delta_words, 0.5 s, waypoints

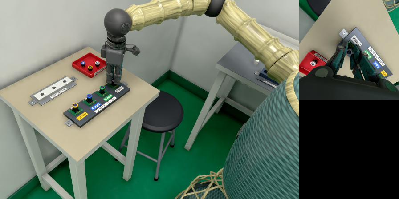R -44 626 716, 0 100 -1, -10 -1 -99, 18. Base. Camera 1480, 11 71 70, 99 -15 0

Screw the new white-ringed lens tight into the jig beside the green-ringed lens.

R right 1 near 1 cw 44 close 11 B500500500
